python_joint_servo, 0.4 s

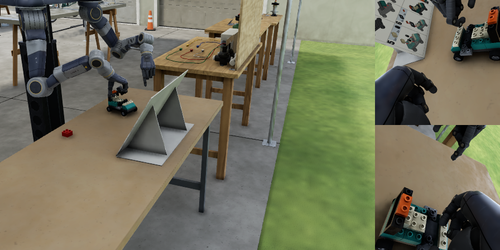R joints 37 20 -55 103 42 -85 -38, 417 -54 89, 0 0 -100, 40 92 0, 18, tips 17 24 107, 17 71 108, 6 43 74, -10 40 66, -22 39 59. L joints 67 40 -78 104 62 -77 -34, 441 172 112, 0 0 -100, -54 84 0, 52, tips 14 -1 124, 15 -93 126, 6 -43 74, -10 -41 66, -22 -39 59. Torso joints 563. Base. Camera 1378 -1465 684, -35 85 -40, 92 40 4
right.servo_j([0.640, 0.343, -0.955, 1.805, 0.726, -1.492, -0.671])
right.gripper.move(0.018)
right.move_thumb(0.017, 0.024, 0.107)
right.move_index(0.017, 0.071, 0.108)
right.move_middle(0.006, 0.043, 0.074)
right.move_ring(-0.010, 0.040, 0.066)
right.move_little(-0.022, 0.039, 0.059)
left.servo_j([1.173, 0.705, -1.357, 1.808, 1.086, -1.347, -0.589])
left.gripper.move(0.052)
left.move_thumb(0.014, -0.001, 0.124)
left.move_index(0.015, -0.093, 0.126)
left.move_middle(0.006, -0.043, 0.074)
left.move_ring(-0.010, -0.041, 0.066)
left.move_little(-0.022, -0.039, 0.059)
torso.move(0.563)
base.move(0.000, 0.000, 0.000)

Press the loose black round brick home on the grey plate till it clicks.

right.servo_j([0.881, 0.264, -0.908, 2.102, 0.756, -1.763, -0.652])
right.gripper.move(0.039)
right.move_thumb(0.015, 0.010, 0.116)
right.move_index(0.015, 0.084, 0.116)
right.move_ring(-0.010, 0.041, 0.066)
right.move_little(-0.021, 0.039, 0.059)
left.servo_j([1.173, 0.706, -1.356, 1.808, 1.087, -1.348, -0.588])
left.move_thumb(0.015, -0.001, 0.124)
left.move_index(0.015, -0.093, 0.125)
left.move_little(-0.021, -0.039, 0.059)
